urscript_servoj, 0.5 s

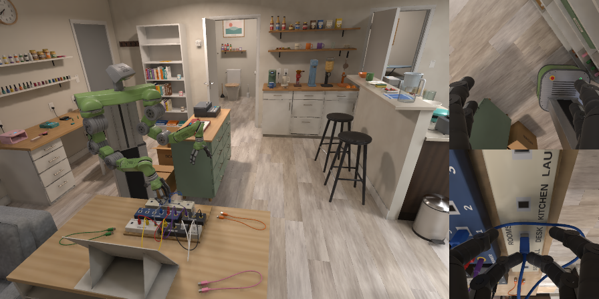R joints -21 -15 66 55 41 -103 -79, 536 17 864, 28 26 -92, -69 73 0, 66, tips 18 -41 147, 18 41 147, -18 10 144, -18 -9 144. L joints 34 -39 93 64 74 -163 130, 362 386 941, 0 0 -100, 0 -100 0, 126, tips 18 74 147, 18 -74 147, -18 -74 147, -18 74 147. Torso joints 696. Base. Camera 1777 -420 1775, -73 53 -43, 60 80 -4
servoj([-0.3665, -0.2654, 1.1601, 0.9680, 0.7086, -1.8003, -1.3830]) # right
rq_move(122) # right
set_thumb([0.018, -0.041, 0.147]) # right
set_index([0.018, 0.041, 0.147]) # right
set_middle([-0.018, 0.010, 0.144]) # right
set_ring([-0.018, -0.009, 0.144]) # right
servoj([0.5873, -0.6768, 1.6224, 1.1119, 1.2857, -2.8509, 2.2687]) # left
rq_move(0) # left
set_thumb([0.018, 0.074, 0.147]) # left
set_index([0.018, -0.074, 0.147]) # left
set_middle([-0.018, -0.074, 0.147]) # left
set_ring([-0.018, 0.074, 0.147]) # left
set_torso([0.696])
set_base([0.000, 0.000, 0.0000])

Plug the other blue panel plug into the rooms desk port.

servoj([-0.3659, -0.2585, 1.1411, 0.9585, 0.6993, -1.7841, -1.3938]) # right
set_thumb([0.018, -0.041, 0.146]) # right
set_middle([-0.018, -0.005, 0.136]) # right
set_ring([-0.018, 0.006, 0.136]) # right
servoj([0.5863, -0.6735, 1.6231, 1.1075, 1.2856, -2.8512, 2.2699]) # left
set_base([0.000, 0.000, -0.0001])
